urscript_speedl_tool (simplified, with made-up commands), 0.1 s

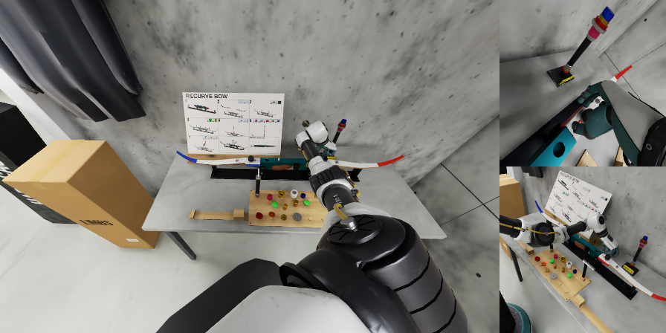R 382 619 650, 0 100 -1, 93 0 38, 40, tips 16 20 124, 24 75 126, 6 74 126, -10 40 66, -21 39 60. Base. Head -34 47. Camera 756, 0 74 68, 100 0 0

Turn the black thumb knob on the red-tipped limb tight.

speedl(in_tool([-0.116, -0.019, 0.001, 0.01, -0.02, -0.09]), a=5)
rq_move(150)
set_thumb([-0.010, -0.008, 0.001])
set_index([0.000, 0.000, 0.000])
set_middle([0.000, 0.000, 0.000])
set_ring([0.000, 0.000, 0.000])
set_little([0.000, 0.000, 0.000])
set_base([0.000, 0.000, 0.00])
set_head([0.00, 0.00])
